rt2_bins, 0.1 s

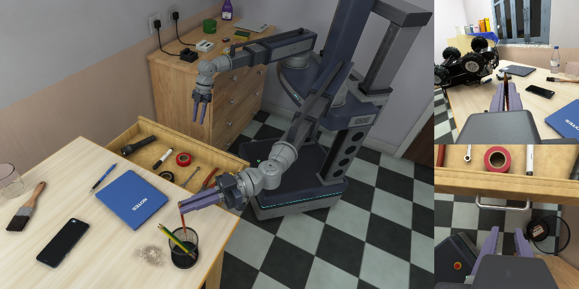R 624 77 755, 21 23 -95, 72 -69 0, 26. L 767 664 968, 98 18 -5, 18 -98 0, 5. Camera 798 1034 1523, -20 -70 -69, -97 24 4

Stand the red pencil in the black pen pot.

0 128 127 120 128 128 128 173 128 128 121 128 128 128 254
